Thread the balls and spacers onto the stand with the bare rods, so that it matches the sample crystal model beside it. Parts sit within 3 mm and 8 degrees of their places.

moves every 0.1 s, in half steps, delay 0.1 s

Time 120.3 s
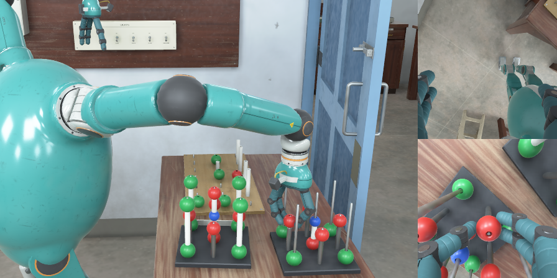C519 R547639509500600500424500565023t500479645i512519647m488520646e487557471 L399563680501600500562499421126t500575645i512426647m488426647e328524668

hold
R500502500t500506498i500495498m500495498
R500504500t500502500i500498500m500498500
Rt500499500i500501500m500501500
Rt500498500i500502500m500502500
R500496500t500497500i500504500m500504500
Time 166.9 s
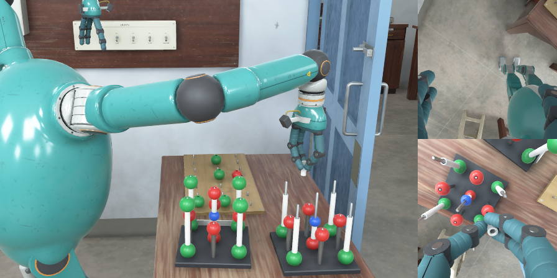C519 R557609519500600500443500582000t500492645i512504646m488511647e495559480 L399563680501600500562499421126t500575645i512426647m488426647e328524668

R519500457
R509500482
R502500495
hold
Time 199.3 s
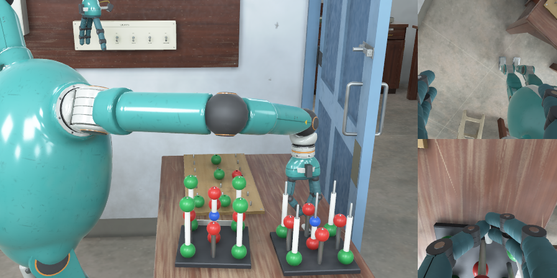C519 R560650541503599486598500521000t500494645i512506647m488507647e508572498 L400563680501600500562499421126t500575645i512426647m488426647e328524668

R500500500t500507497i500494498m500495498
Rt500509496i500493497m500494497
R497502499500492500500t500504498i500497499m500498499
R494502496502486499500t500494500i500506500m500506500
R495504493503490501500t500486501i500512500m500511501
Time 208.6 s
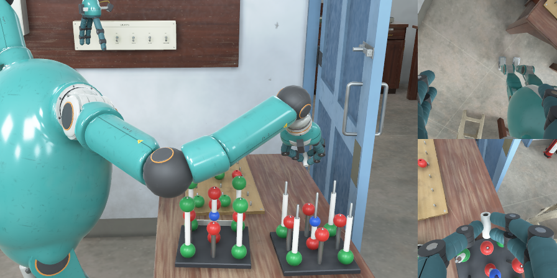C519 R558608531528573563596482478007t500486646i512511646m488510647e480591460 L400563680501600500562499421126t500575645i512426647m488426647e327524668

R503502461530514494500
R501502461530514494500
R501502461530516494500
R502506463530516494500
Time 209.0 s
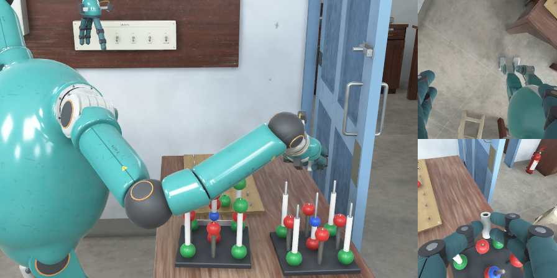C519 R559607522539555574592484464007t500486646i512511646m488510647e471606458 L400563680501600500562499421126t500575645i512426647m488426647e327524668

R503508465530514494500
R504510469528514494500
R504512475524512496500
R502514480521510495500
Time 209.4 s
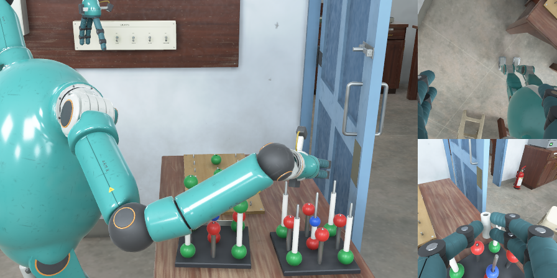C519 R560608514550536579586490450007t500486646i512511646m488510647e463618459 L399563680501600500562499421126t500575645i512426647m488426647e328524668

R502516480520510495500
R502516482520510495500
R501518485518510496500
R502516489516508497500
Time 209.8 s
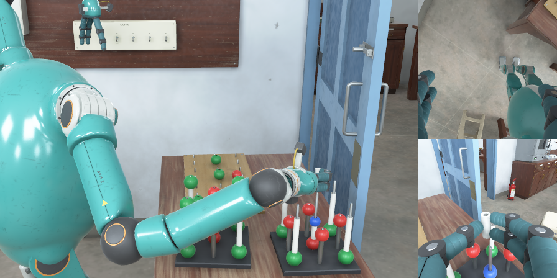C519 R560611510557522579582495443007t500486646i512511646m488510647e458627462 L399563680501600500562499421126t500575645i512426647m488426647e328524668

R502510493512506498500
R501506496
hold
hold
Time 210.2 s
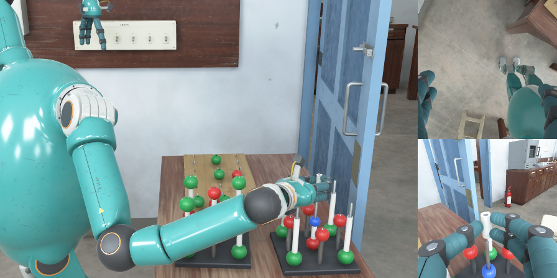C519 R561613508561514578579499439007t500486646i512511646m488510647e455632465 L400563680501600500562499421126t500575645i512426647m488426647e328524668

R500502500
R501504502
R499508503
R499508503
R501508502
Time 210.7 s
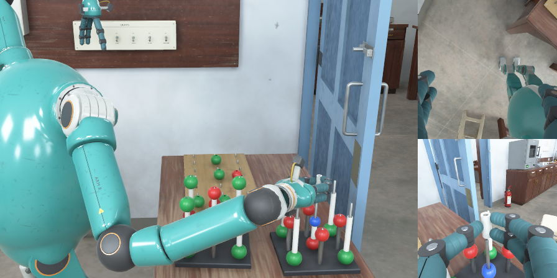C519 R561614508561514578579499439007t500486646i512511646m488510647e455633466 L400563680501600500562499421126t500575645i512426647m488426647e328523668

R501506502
R500506500
hold
hold
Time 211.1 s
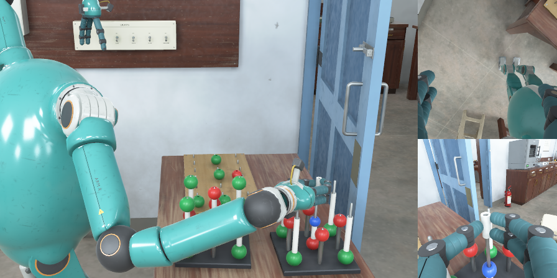C519 R561616508561514578579499439007t500486646i512511646m488510647e455634466 L400563680501600500562499421126t500575645i512426647m488426647e328523668

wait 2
R499502503
R499504503
R500506500
R500506500
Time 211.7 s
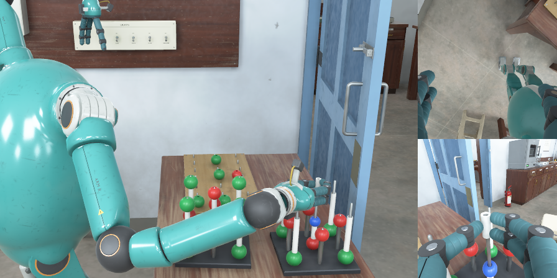C519 R561616509561514578579499439007t500486646i512511646m488510647e455634466 L400563680501600500562499421126t500575645i512426647m488426647e328523668

R500508500
R500510500
R500514500
R500516500
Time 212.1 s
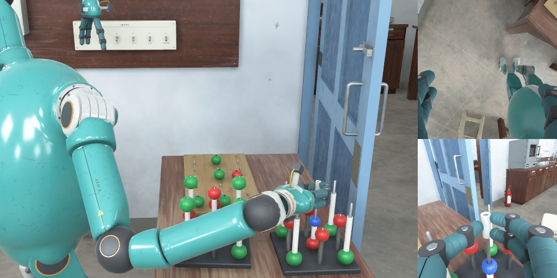C519 R561618508561514578579499439007t500486646i512511646m488510647e454635467 L400563680501600500562499421126t500575645i512426647m488426647e328523668

R500520500
R500522500
R500522500
R500520500
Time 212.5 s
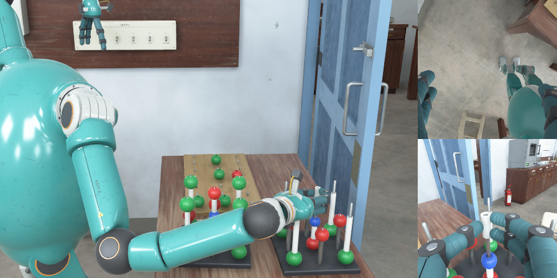C519 R561622508561514578579499439007t500486646i512511646m488510647e454636468 L400563680501600500562499421126t500575645i512426647m488426647e328523668

R500516500
R501512502
hold
R500502500
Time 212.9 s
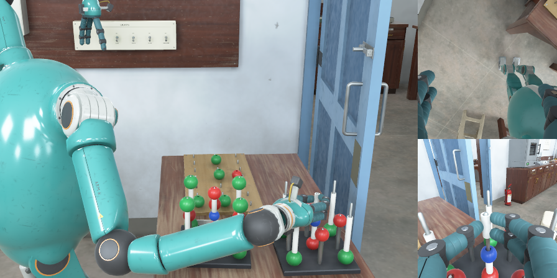C519 R561626508561514578579499439007t500486646i512511646m488510647e453638469 L400563680501600500562499421126t500575645i512426647m488426647e328523668

hold
hold
R500502500t500503499i500497499
R500504500t500501500i500499500m500499500
R500506500t500499500i500501500m500501500
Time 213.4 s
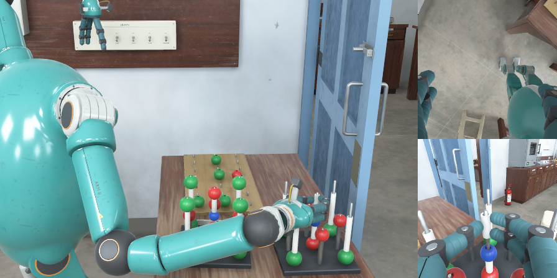C519 R561626508561514578579499439007t500486646i512511646m488510647e453638470 L400563680501600500562499421126t500575645i512426647m488426647e328523668

Rt500498500i500502500m500502500
Rt500497500i500504500m500504500
R501494502t500496500i500504500m500504500
R500474500t500497500m500505500
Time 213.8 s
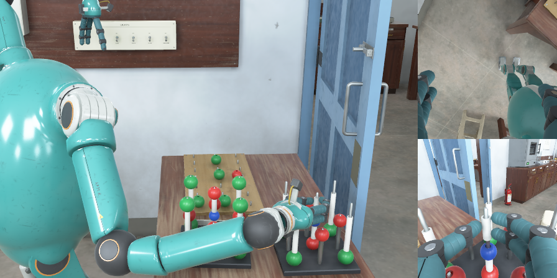C519 R561627508561514578579500439012t500484646i512514646m488513647e453638470 L400563680501600500562499421126t500575645i512426647m488426647e328523668

R500450500i500502500
R501432502498500501500t500500499
R499426504494498502500i500501500
R497444510486496507500e518442460
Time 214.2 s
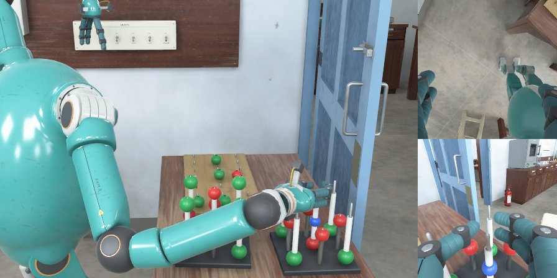C519 R561615509560515578579499439018t500482646i512516646m488517647e455634467 L399563680501600500562499421126t500575645i512426647m488426647e328523668

R497470516475494513500
R497484520470494517500
R495488523468492518500
R495490523468492518500
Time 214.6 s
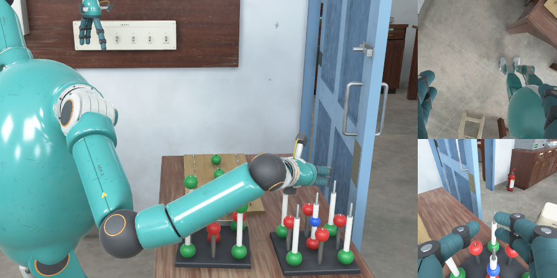C519 R560609513554536576582496443018t500482645i512517646m488517647e459620458 L399563680501600500562500421126t500575645i512426647m488426647e328524668

R495490523468492518500
R495490523467492516500
R498488524467492516500
R498490524468492518500
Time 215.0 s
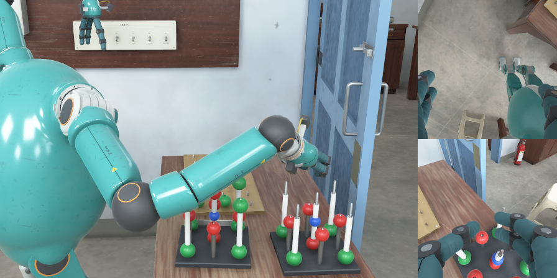C519 R558608517544560567586493450018t500482645i512517646m488517647e466604455 L400563680501600500562500421126t500575645i512426647m488426647e328524668

R496490525468494518500
R496490525468494518500
R496490525468492518500
R496490525470492517500
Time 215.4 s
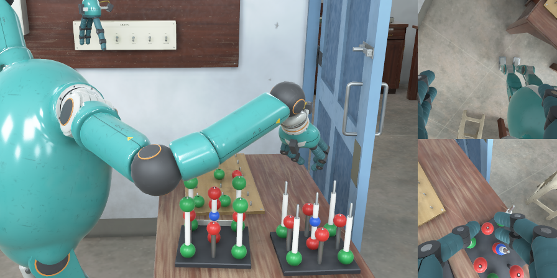C519 R557606522531580551590493456018t500482645i512517646m488517647e476586457 L399563680501600500562500421126t500575645i512426647m488426647e328524668

R497490527469492515500
R497490527467492516500
R496490525468492518500
R496490525468492518500
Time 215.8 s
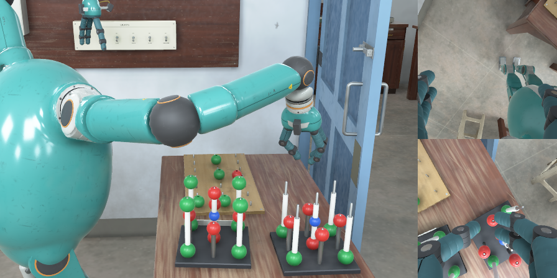C519 R556605527518594531593495463018t500482645i512517646m488517647e484566466 L400563680501600500562500421126t500575645i512426647m488426647e328524668

R498490524469492515500
R498492524471494514500e519420595
R497494522473494514500
R497496516480494509500
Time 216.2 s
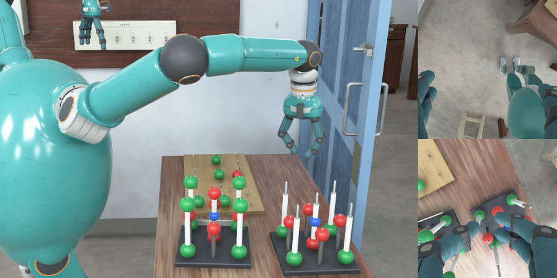C519 R555604532505600509595498468018t500482645i512517646m488517647e488541486 L399563680501600500562500421126t500575645i512426647m488426647e328524668

R498496511487496507500
R499498504
R501500502498500501500
hold
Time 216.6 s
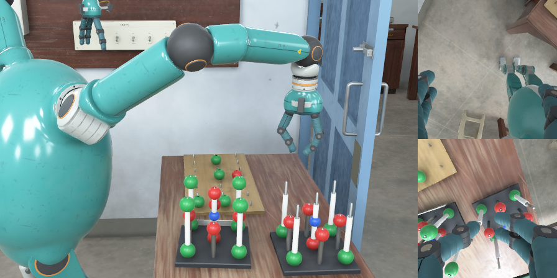C519 R554603534500600500596500471018t500482645i512517646m488517647e490537496 L399563680501600500562500421126t500575645i512426647m488426647e328524668

hold
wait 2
R501498496
R501494491502500499500
R502492487
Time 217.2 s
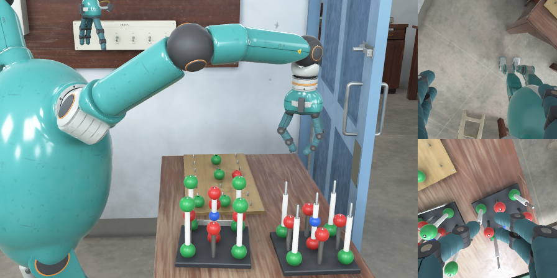C519 R554603533500600500596500471018t500482645i512517646m488517647e490537496 L400563680501600500562499421126t500575645i512426647m488426647e328524668

R502492482504500499500
R501490478506500498500e491500480
R500488475506500498500e488498479
R501488472506498498500e489504474
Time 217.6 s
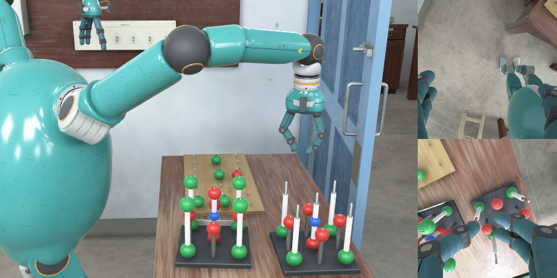C519 R555600529502600504596500471018t500482645i512517646m488517647e489537492 L400563680501600500562499421126t500575645i512426647m488426647e328524668

R500492470506498500500e493510473
R500494470508498499500e489512468
R500496470510498499500e487516464
R497500473511496500500e491520467
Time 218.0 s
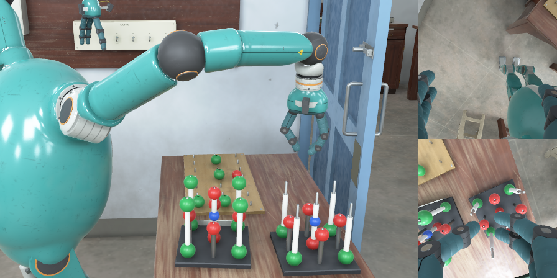C519 R555598523503599510596500472018t500482645i512517646m488517647e486539485 L400563680501600500562499421126t500575645i512426647m488426647e327523668

R495504474513494500500e492522467
R496510478513494502500
R495512485513492502500
R495522491514490504500e500540470
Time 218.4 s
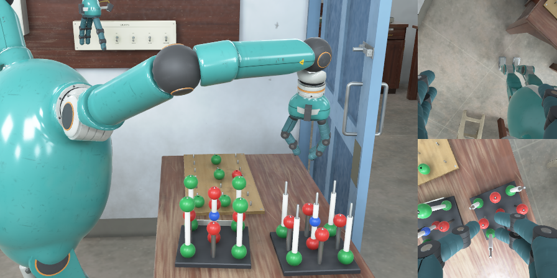C519 R554600518501598520597503477018t500482645i512517646m488517647e485544478 L399563680501600500562499421126t500575645i512426647m488426647e327524668

R494524500516486503500e504542475
R493528509518484502500e507546478
R493532522518482502500e513550483
R493532534518478504500e518552491
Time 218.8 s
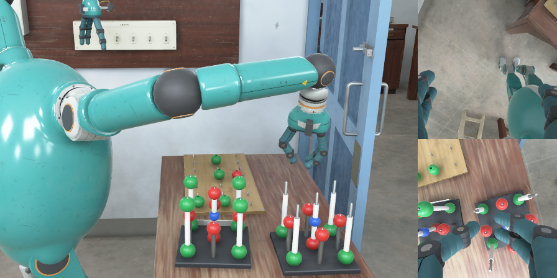C519 R552605519497595532599508488018t500482645i512517646m488517647e485554472 L400563680501600500562499421126t500575645i512426647m488426647e328523668

R493530547518476504500e524550502
R491530558518472502500e529550509
R489530570515470501500e533552514
R488522581515468501500e533548528
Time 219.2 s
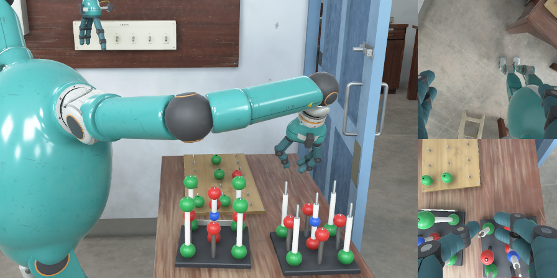C519 R550612530487589543599510509018t500482645i512517646m488517647e490566472 L399563680501600500562500421126t500575645i512426647m488426647e328524668

R484520586515464501500e535542534
R484512593514462497500e539534544
R479512597511460496500e539530550
R477498597510458492500e536518553
